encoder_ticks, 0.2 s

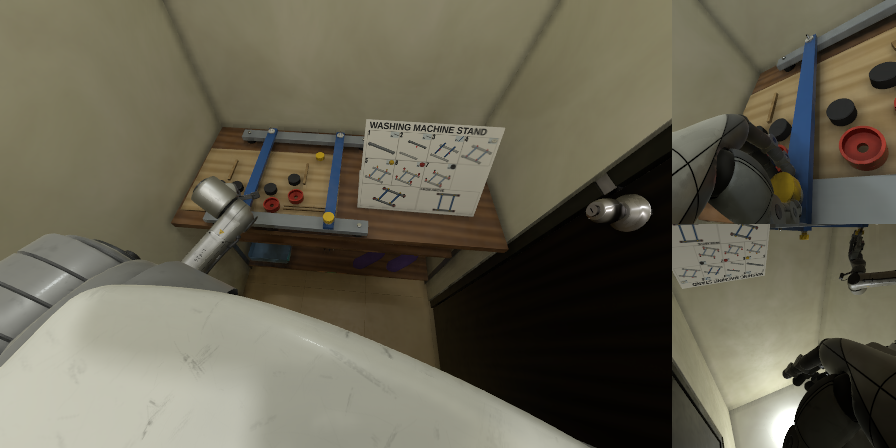R joints -59 13 -19 94 -10 101 -120, 79 -290 192, 44 -35 82, 51 85 9, 104, tips 9 -10 133, 25 112 135, 7 113 135, -11 113 131. L joints -15 31 -3 124 -2 -86 59, 410 489 80, -1 1 -100, -69 -73 0, 26, tips 16 -34 133, 26 -74 135, 6 -78 135, -11 -43 69. Torso joints 854. Base. Camera 113 28 718, 49 20 -85, 38 -93 0
1382,2191,1837,3115,1931,3193,680,104,9,-10,133,25,112,135,7,113,135,-11,113,131,1879,2404,2011,3459,2022,1073,2723,26,16,-34,133,26,-74,135,6,-78,135,-11,-43,69,854,0,0,2048

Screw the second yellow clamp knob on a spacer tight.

1383,2191,1837,3115,1932,3193,681,104,9,-10,133,25,112,135,7,113,135,-11,113,131,1811,2525,2015,3478,2198,1272,2555,10,20,-70,116,23,-54,128,6,-56,126,-11,-43,66,854,0,0,2048
